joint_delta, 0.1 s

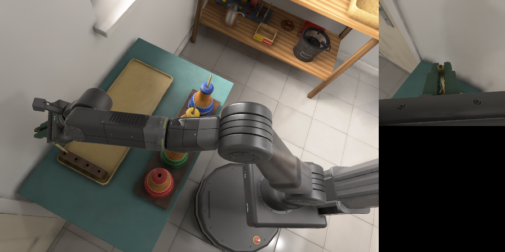R joints 7 51 48 24 32 147, 872 -113 304, 79 12 -61, 17 -99 3, 7. Torso joints 483. Base. Camera 524 130 991, -11 -39 -91, -99 -1 13

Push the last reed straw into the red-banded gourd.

R498439583513479485497 B500500500
